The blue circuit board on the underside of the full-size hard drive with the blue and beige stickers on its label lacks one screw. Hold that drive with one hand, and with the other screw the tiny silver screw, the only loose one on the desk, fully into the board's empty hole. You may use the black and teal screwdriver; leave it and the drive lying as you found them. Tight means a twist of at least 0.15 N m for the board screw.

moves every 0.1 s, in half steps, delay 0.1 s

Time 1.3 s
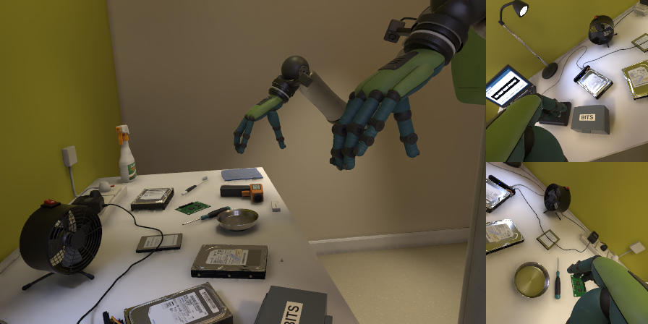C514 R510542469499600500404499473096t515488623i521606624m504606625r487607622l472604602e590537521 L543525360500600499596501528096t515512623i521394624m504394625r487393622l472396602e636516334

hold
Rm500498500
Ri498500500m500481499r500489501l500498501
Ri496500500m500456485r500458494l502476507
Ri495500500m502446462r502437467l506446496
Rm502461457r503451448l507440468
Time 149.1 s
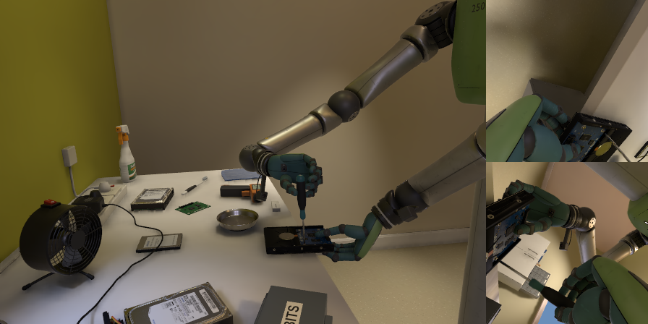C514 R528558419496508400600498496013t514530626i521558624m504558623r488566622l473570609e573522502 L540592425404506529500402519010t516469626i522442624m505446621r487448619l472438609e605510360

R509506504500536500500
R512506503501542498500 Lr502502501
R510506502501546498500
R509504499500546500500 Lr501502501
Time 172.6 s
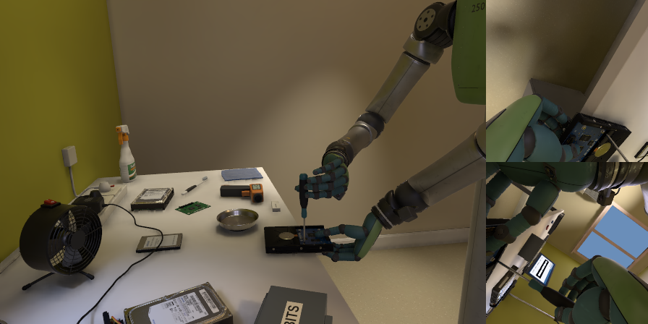C514 R531557419414509450550498413013t514530626i521558624m504558623r488566622l473570609e605543533 L540592425404506529500402519010t516469626i522443624m503446621r488447620l472438609e605510360

R491502507500456500500 Lr500501500
R491500507500454500500
R491500507500452500500 Lr501501501
R491500505500452500500
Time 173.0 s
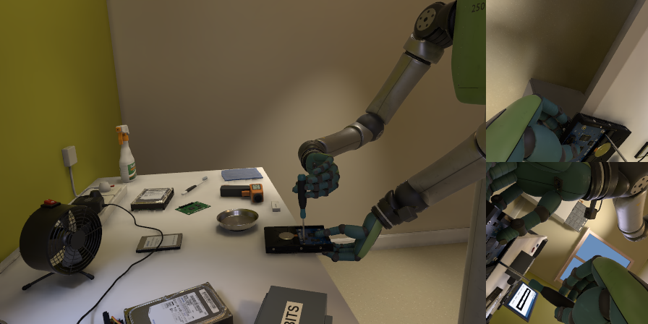C514 R530557420435508425575499434013t514530626i521558624m504558623r488566622l473570609e603543529 L540592425404506529500402519010t516469626i522443624m503446621r487447620l472438609e605510360

R490500502501452498500
R491502501501452498500
R489500500500452500500 Lm501506496r500501499
R490500498500452500500 Lr501502499
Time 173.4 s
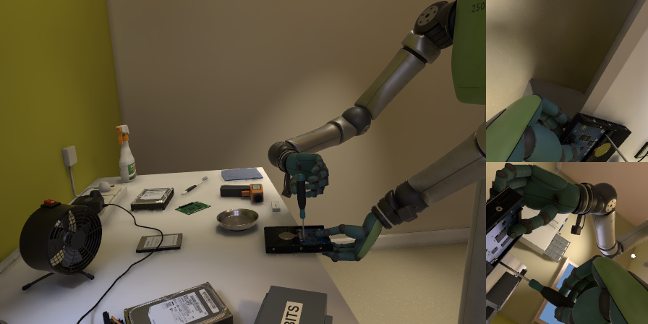C514 R529558420466508406594498466013t514530626i521558624m504558623r488566622l473570609e589536522 L540592425404506529500402519010t516469626i522443624m503446621r488447620l472438609e605510360

R491500496503456499500
R493500497503466499500
R494500498502478501500 Lr500502499
R498502499502488501500 Lm501506497r499502499
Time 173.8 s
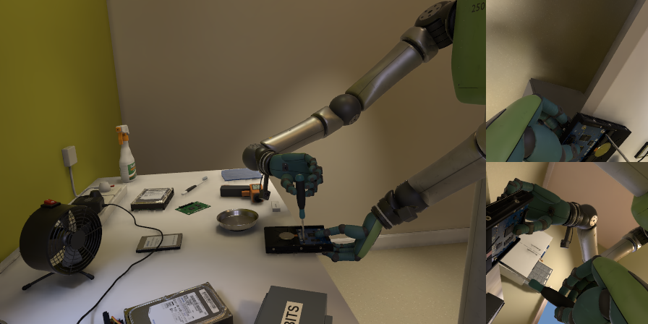C514 R528558420494508400600498494013t514530626i521558624m504558623r488566622l473570609e575525505 L540592425404506529500402519010t516469626i522443624m504446621r489448620l472438609e605510360

hold
Lr499502499
R500502500 Lr499501500
Lr500501500
Lr501501500
Lr502501499
R500504500
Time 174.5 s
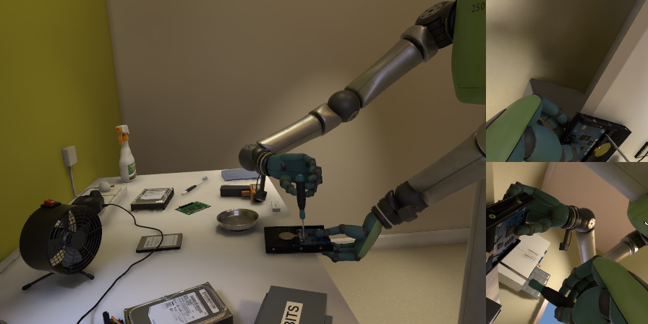C514 R528558420498509400600499497013t514530626i521558624m504558623r488566622l473570609e573522501 L540592425404506529500402519010t516469626i522443624m505445621r487448620l472438609e605510360

R500506500 Lt500476492r502501499
R501506498500504500500
R503506499500512500500 Lr500501500
R506506502500524500500 Lr498501500
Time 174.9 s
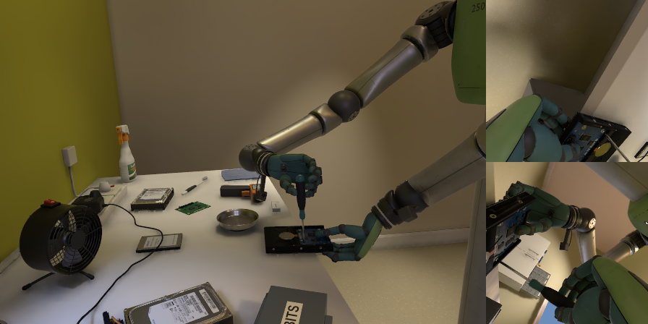C514 R528558419496508400600499496013t514530626i521558624m504558623r488566622l473570609e573522502 L540592425404506529500402519010t516469626i522442624m505445621r489447620l472438609e605510360

R509506504501534498500
R510506502501540498500 Lr499502499
R510506502500544500500 Lr499502499
R511506500500546500500 Lr500502499
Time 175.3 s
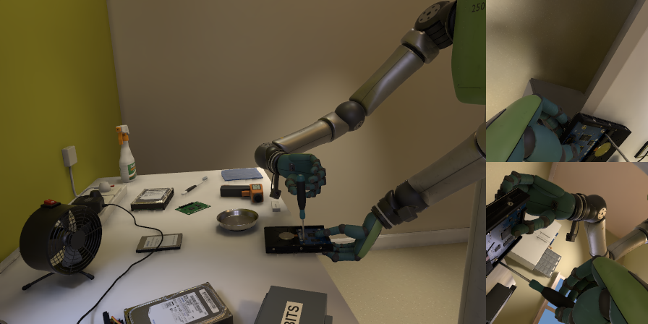C514 R529558420474509404596498473013t513530626i521558624m503558624r488566622l473570609e583532516 L540592425404506529500402519010t516469626i522442624m505445621r487448620l472438609e605510360

R511506500500546500500
R510504498500544500500 Lr502502500
R508504497500544500500
R508504497500546500500e560528517
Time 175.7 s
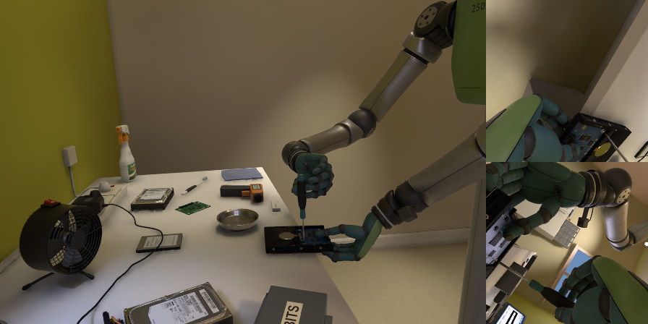C514 R530558420444508418582499443013t513530626i521558624m504558623r488566622l473570609e597540527 L540592425404505529500402519010t516469626i522442624m505445621r487448620l472438609e605510360

R509504495500548500500 Lr501501499
R509504493500546500500 Lr501501498
R509504493500546500500
R508502492500544500500 Lr499501498
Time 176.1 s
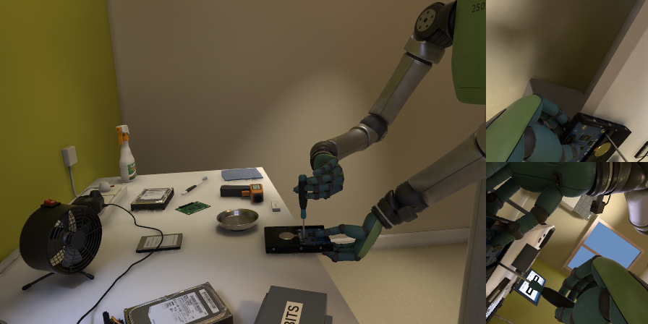C514 R530557419420509441559498419013t513530626i521558624m504558623r488566622l473570609e607545530 L540592425404506529500402519010t516469626i522442624m505445621r489448620l472438609e605510360

R507500494499540502500e429452529
R503502497499540502500e441464506 Lr499502500
R504504495500542500500e475494477 Lt500476492r499502501
R505504493500542500500 Lr499503501
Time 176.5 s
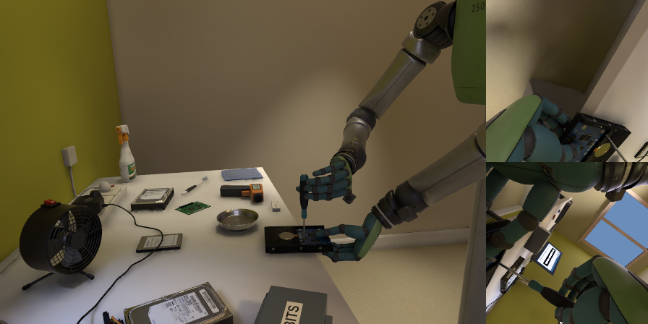C514 R531558419405508469531498405013t514530626i521558624m504558624r488566622l473570609e598538534 L540591425404505529500402519010t516469626i522442624m505445621r488447619l472438609e605510360

R506504492500542500500 Lr500503501
R504504491501536498500 Lr501502500
R502502494501526498500 Lr502502499
R501504498500516500500 Lr502501498
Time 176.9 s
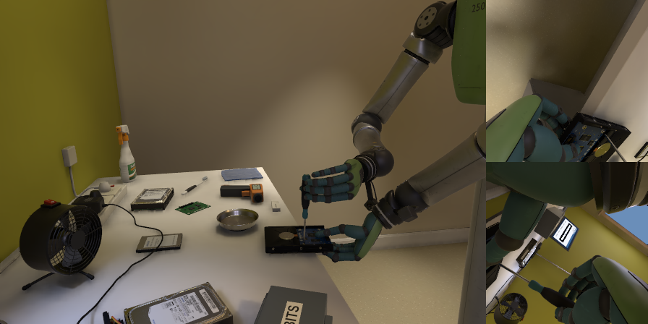C514 R532558419400508499501498400013t514530626i521558624m504558624r488566622l473570609e600543524 L540592425404506529500402519010t516469626i522442624m505445621r487448621l472438609e605510360

Lr502499499
Lr501498499
Lr500499499
Lr498500499
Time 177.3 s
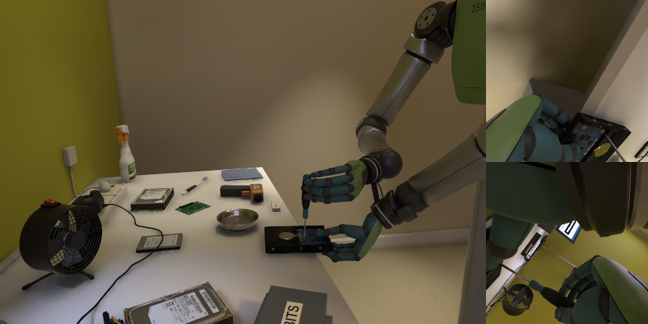C514 R532558419401508506494498400013t514530626i521558624m504558623r488566622l473570609e602544521 L540591425404506529500402519010t516469626i522442624m505445621r489446620l472438609e605510360

R500502500500498500500 Lr499501500
R499498502500492500500
R497496503500486500500 Lt501476492
R496496505500484500500
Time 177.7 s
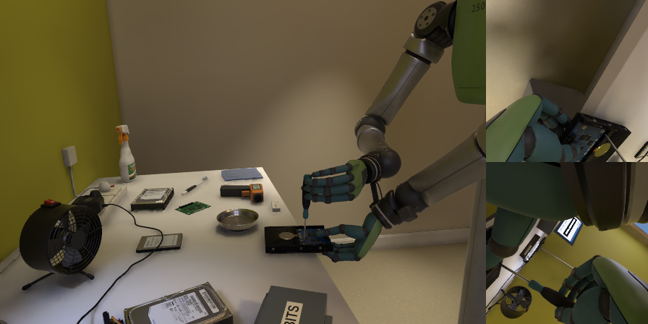C514 R532558419400508502498498400013t514530626i521558624m504558623r488566622l473570609e602544522 L540591425404506529500402519010t516469626i522442624m505445621r488447620l472438609e605510360

R497498503500478500500 Lr500501500
R497498507500468500500
R496498509500460500500
R494498508498454499500 Lr500502500
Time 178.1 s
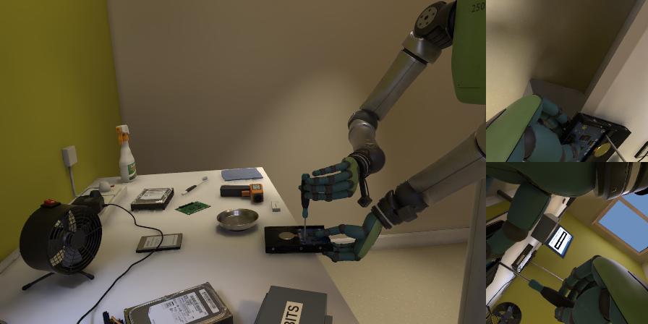C514 R532557419402508482518498402013t514530626i521558624m504558624r488566622l473570609e598540530 L540591425404506529500402519010t516469626i522442624m505445621r488447620l472438609e605510360

R494496504498454499500
R494502504501462498500e568542488 Lr499502500
R495508507503468497500e567544470
R494504508501468498500e532524475 Lr500502499
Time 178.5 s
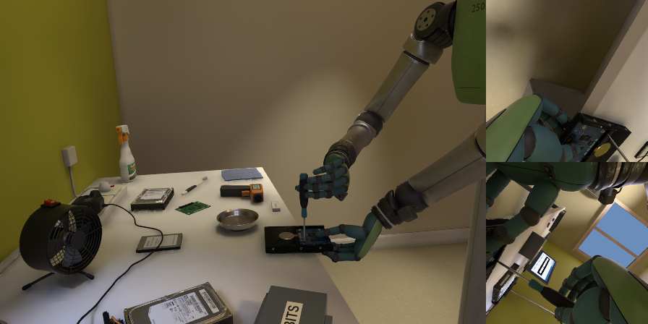C514 R531557419412509453547498412013t514530626i521558624m504558624r488566622l473570609e604542534 L540592425404506529500402519010t516469626i522442624m505445621r487448621l472438609e605510360

R492502508500460500500
R491500505500454500500 Lr502501498
R491500505498452499500
R491500505498452499500
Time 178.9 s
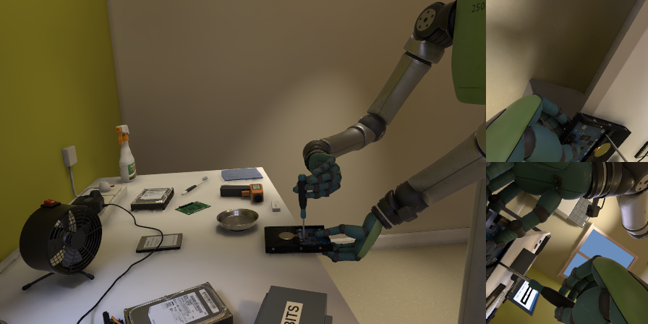C514 R530557420431509428572499430013t514530626i521558624m504558624r488566622l473570609e605544529 L540592425404506529500402519010t516469626i522442624m505445621r488448620l472438609e605510360

R491500505500452500500
R490500502500452500500
R489500500501452498500 Lr499502500
R489500500503452499500 Lr499502501
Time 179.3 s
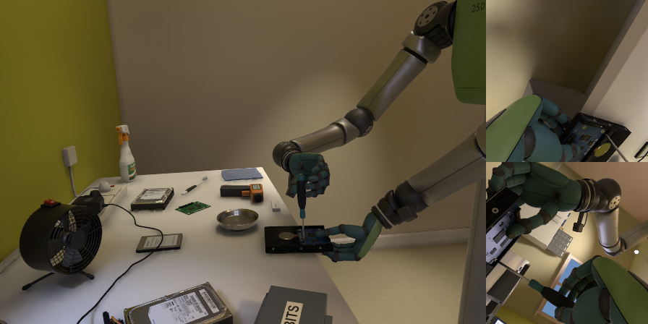C514 R529558420461508408592498461013t514530626i521558624m504558624r488566622l473570609e592538523 L540592425404506529500402519010t516469626i522442624m505445621r489447619l472438609e605510360

R490500498502454501500 Lr499502501
R491500496502458501500 Lr499502500
R494500498502470501500
R496500498500482500500 Lr500501498
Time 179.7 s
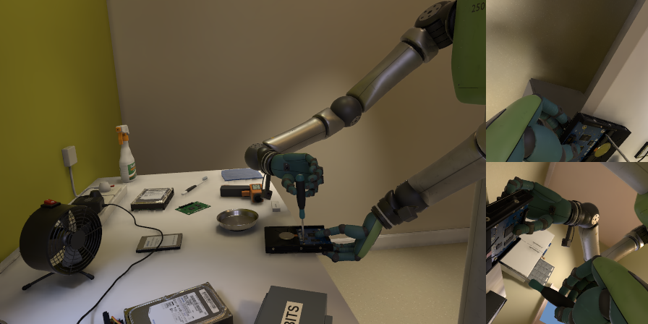C514 R528557420492508401600499492013t514530626i521558624m504558624r488566622l473570609e577526507 L540592425404506529500402519010t516469626i522442624m505445621r487448621l472438609e605510360

R498504499501492498500 Lr502500498
Lr502499498
R502504501502500501500 Lr502500499
hold
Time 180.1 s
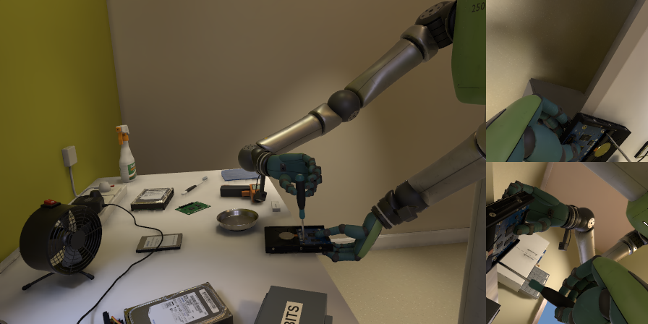C514 R528558419498508400600498498013t514530626i521558624m504558624r488566622l473570609e573522500 L540591425404506529500402519010t516469626i522442624m505445621r488447619l472438609e605510360

R500502500 Lr500502501
Lr499504501
Lr499505500
R500500500 Lm500507497r499504500
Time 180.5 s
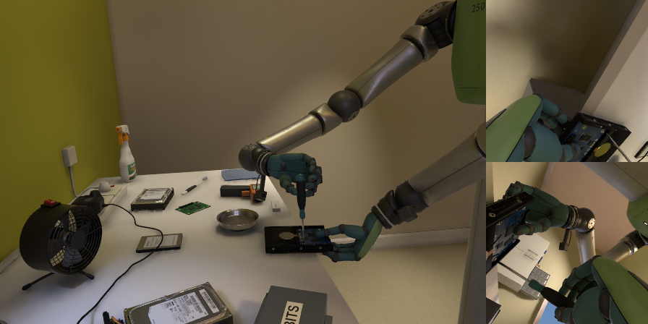C514 R528558419498508400600498498013t514530626i521558624m504558624r488566622l473570609e573522501 L540592425404506529500402519010t516469626i522442624m505445621r488448621l472438609e605510360

R500498500 Lr499503499
R499498502 Lr500502498
R499498502 Lr501499499
Lr501497499
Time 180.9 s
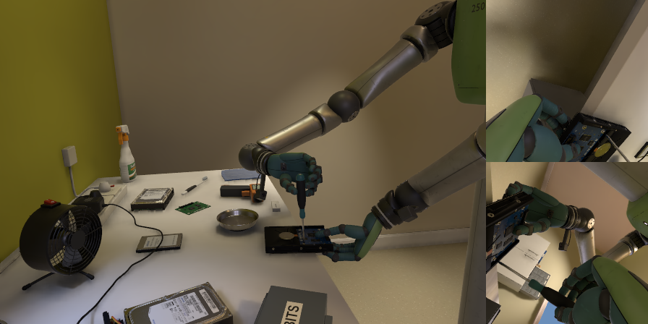C514 R528557420498509400600498498013t514530626i521558624m504558624r488566622l473570609e573522501 L540592425404506529500402519010t516469626i522442624m504446621r487448621l472438609e605510360

Lr501497499
Lr501499499
Lr501501500
hold
R500502500 Lr500502501
R500506500500502500500
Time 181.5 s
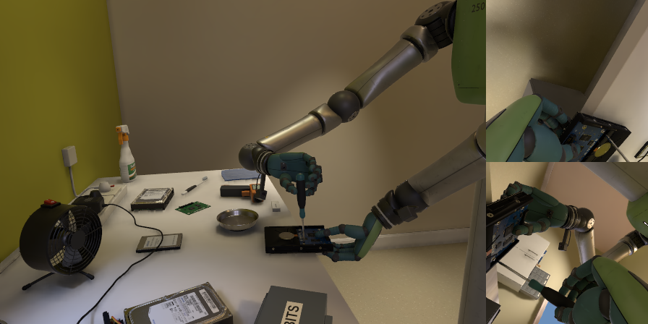C514 R528557420498509400600498497013t514530626i521558624m504558624r488566622l473570609e573522502 L540592425404506529500402519010t516469626i522442624m504446621r488446620l472438609e605510360

R500506500500508500500
R502502501500518500500 Lt500476492r499501499
R508502501500530500500
R510502502500542500500 Lr499501498
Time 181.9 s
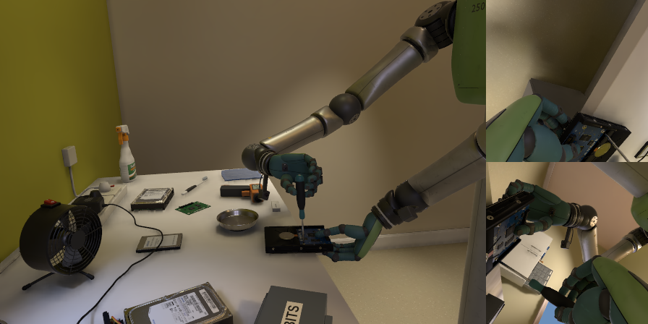C514 R528558420491509401600498491013t514530626i521558624m504558623r488566622l473570609e576526506 L540592425404506529500402519010t516469626i522442624m504446621r488447620l472438609e605510360

R511504500500548500500 Lr500502498
R511504500500550500500
R512504498500550500500 Lr501502500
R512506498498550499500 Lr502502501
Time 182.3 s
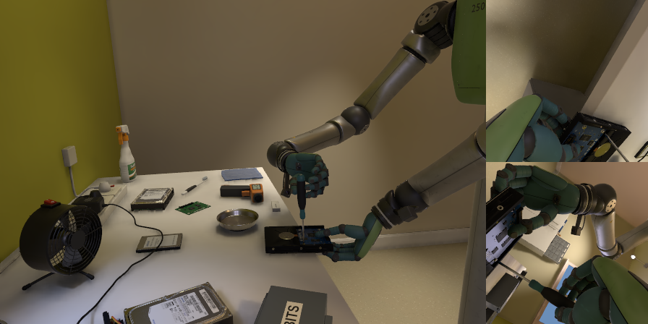C514 R529558420458509409591499458013t514530626i521558624m504558624r488566622l473570609e590537523 L540592425404506529500402519010t516469626i522442624m504446621r487448619l472438609e605510360

R510506496499550502500e572536524 Lr502503501
R509504493500550500500 Lr502502501
R509504493500550500500 Lr500502500
R509506493502548501500 Lr499501498
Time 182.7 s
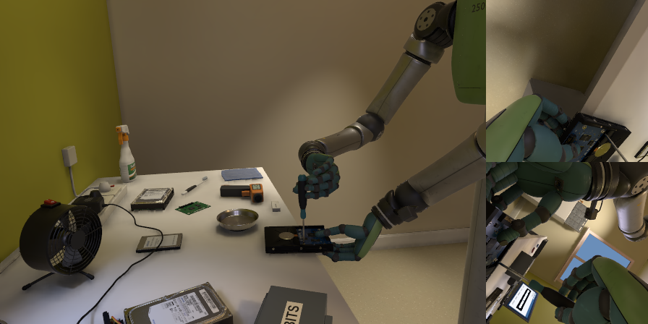C514 R530558420428509431569498428013t513530626i521558624m504558624r488566622l473570609e605544529 L540592425404506529500402519010t516469626i522442624m504446621r489448621l472438609e605510360

R508504492500542500500 Lr498499499
R507500490499538502500e448464530 Lr498498499
R506500492499538502500e413444526 Lr498499499
R503504499500544500500e439466496 Lm500507496r500500499
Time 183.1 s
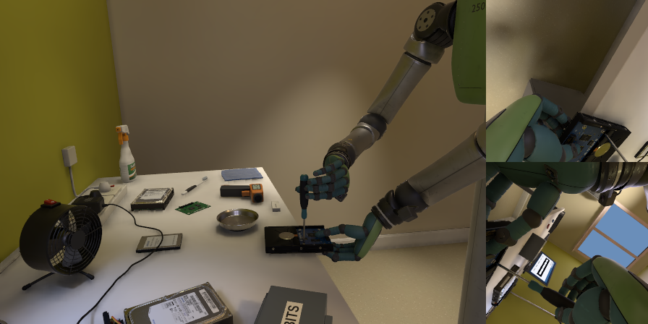C514 R531557419410508457543498410013t513530626i521558624m504558624r488566622l473570609e604542534 L540591425404506529500402519010t516469626i522442624m504446621r487447620l472438609e605510360

R504504495500548500500e485504463 Lr501501500
R504504491502548501500
R502504490502542501500
R502504494500530500500 Li500505499
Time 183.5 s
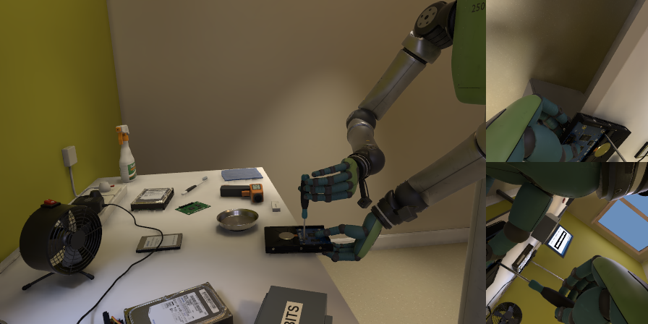C514 R532558419401508490509498400013t514530626i521558624m504558624r488566622l473570609e597540528 L540592425404506529500402519010t516469626i522442624m504446621r487447620l472438609e605510360

R502502496500518500500
R498502499
hold
hold
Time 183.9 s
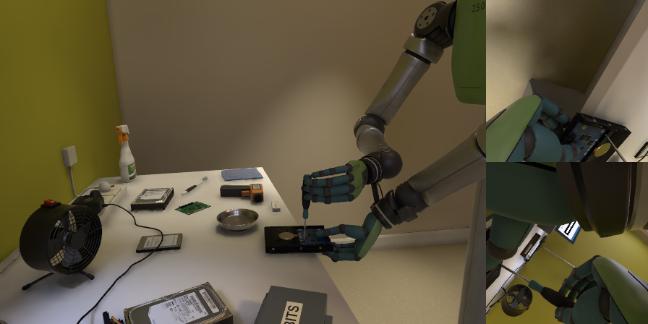C514 R532558418400508505495498400013t514530626i521558624m504558624r488566622l473570609e601544521 L540592425404506529500402519010t516469626i522442625m504446621r488447620l472438609e605510360

hold
R499500502501496498500
R498496504501488498500 Lm501506497
R497494503500484500500
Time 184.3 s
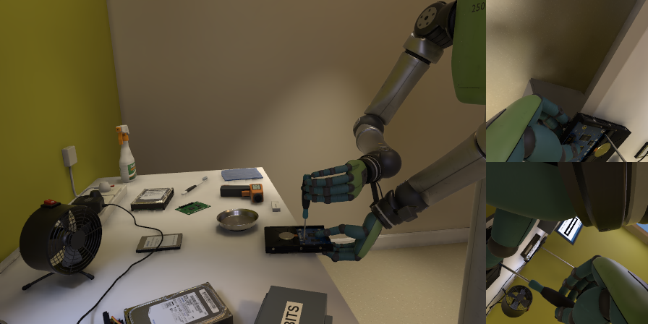C514 R532558419400509503497498400013t514530626i521558624m504558624r488566622l473570609e600543522 L540592425404506529500402519010t516469626i522442625m504446621r488447620l472438609e605510360

R497494503499480502500 Li499506498
R495496507500468500500 Lr501501500
R495496511498458499500 Lr501502500
R495498511498458499500 Lr501503500
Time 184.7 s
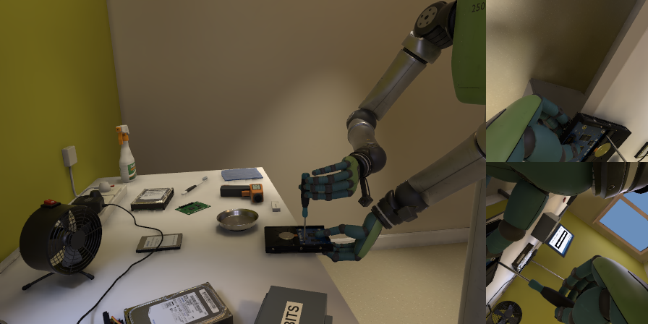C514 R532557419402508483517498402013t514530626i521558624m504558624r488566622l473570609e597539529 L540592425404506529500402519010t516469626i522442624m505445621r488447620l472438609e605510360

R496498505500464500500
R496498500500466500500 Lr500503499
R495500502501466498500e582558471 Lr499502498
R493508510503464497500
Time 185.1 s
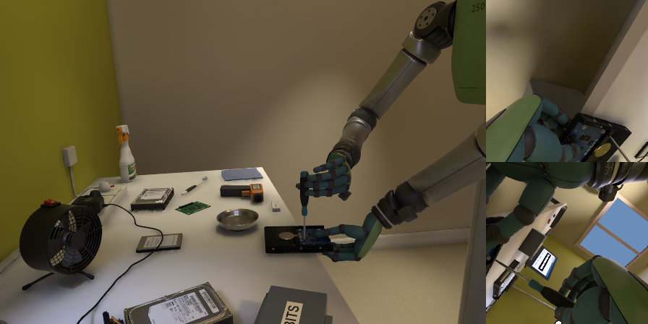C514 R531556419410508456544498410013t514530626i521558624m504558624r488566622l473570609e599539536 L540592425404506529500402519010t516469626i522443624m505445621r488448621l472438609e605510360

R493504510501460498500 Lr499501498
R491500507498454499500
R489498506497450501500 Lr500500499
R489500506500448500500 Lr501501500
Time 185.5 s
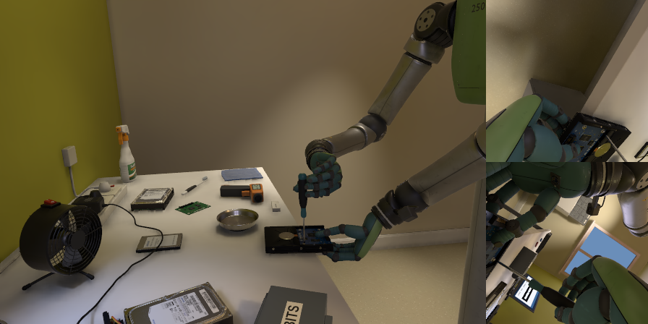C514 R530557420429509430570498429013t514530626i521558624m504558624r488566622l473570609e606544530 L540592425404506529500402519010t516469626i522443624m505445621r487448619l472438609e605510360

R490500504500446500500 Lr502501501
R490500502500444500500
R491500501501446498500 Lr502502501
R489502500503448499500 Lr501502500
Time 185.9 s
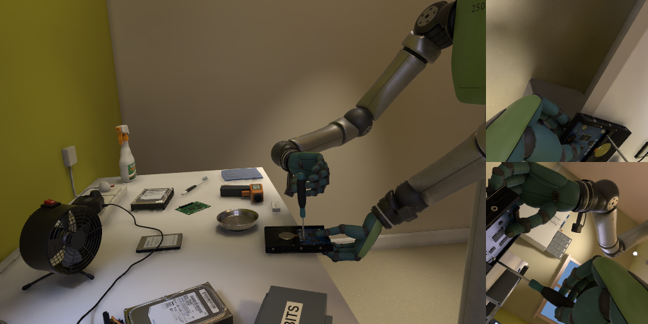C514 R529557420463508407593498463013t514530626i521558624m504558624r488566622l473570609e591537523 L540592425404506529500402519010t516469626i522442624m505445621r489447620l472438609e605510360

R488502497502450501500 Lr500502499
R490500498502460501500 Lr498502498
R494500498503476499500 Lr498501498
R498500499503488499500 Lr498500498
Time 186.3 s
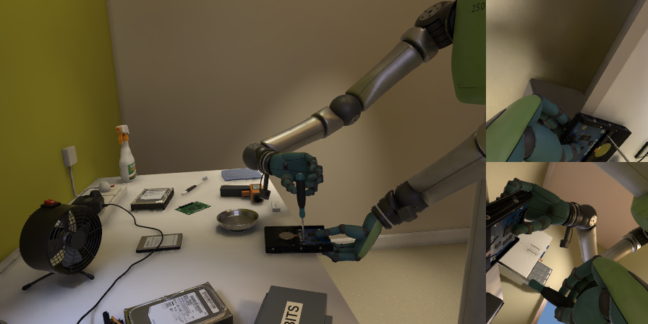C514 R528557420494508400600498494013t514530626i521558624m504558624r488566622l473570609e576525506 L540592425404506529500402519010t516469626i522443624m505445621r488448620l472438609e605510360

hold
Lr500501499
Lr502501500
Lr502502501
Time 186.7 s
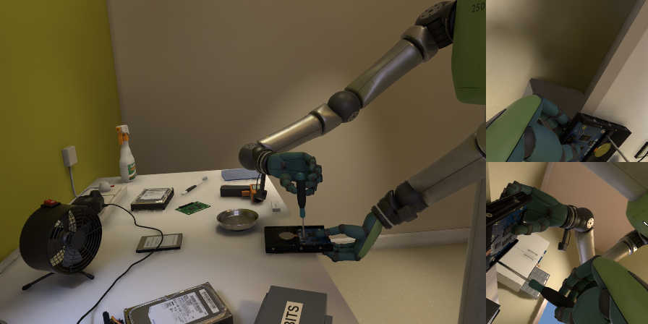C514 R528557420498509400600498498013t514530626i521558624m504558624r488566622l473570609e573522502 L540592425404506529500402519010t516469626i522443624m505445621r487447619l472438609e605510360

Lr502504500
Lr502504500
R498502499
Lr500503500
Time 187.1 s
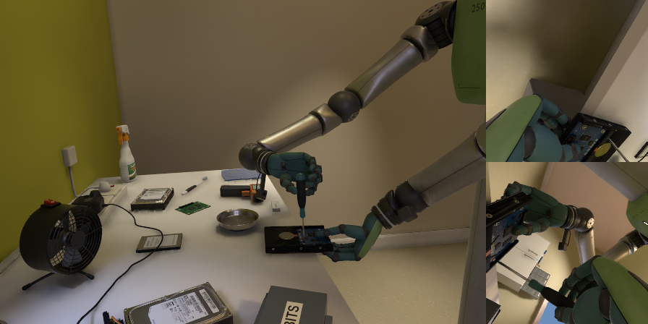C514 R528557420498509400600498497013t514530626i521558624m504558624r488566622l473570609e573522502 L540592425404506529500402519010t516469626i522443624m505446621r489448621l472438609e605510360

R500502500 Lr499502499
R500504500500502500500 Lr498501498
R502504501500510500500 Lr498499499
R504502500500520500500 Lr498498499
